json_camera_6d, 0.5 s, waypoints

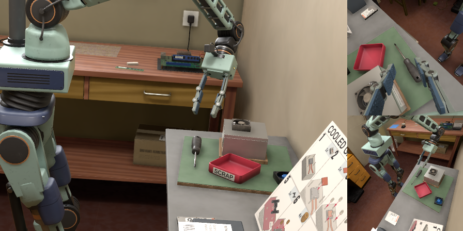R 98 -22 1774, -31 89 -33, -91 -18 37, 48. Base. Camera 708, 8 -94 -34
{"arm": {"position": [0.098, -0.022, 1.774], "rotation": [-0.271, -0.417, -0.867, -0.912, -0.177, 0.370], "gripper": 0.048}, "base": [0.000, 0.000, 0.000]}

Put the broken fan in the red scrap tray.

{"arm": {"position": [0.131, -0.044, 1.763], "rotation": [-0.669, -0.114, -0.734, -0.706, -0.211, 0.676], "gripper": 0.078}, "base": [0.000, 0.000, 0.000]}
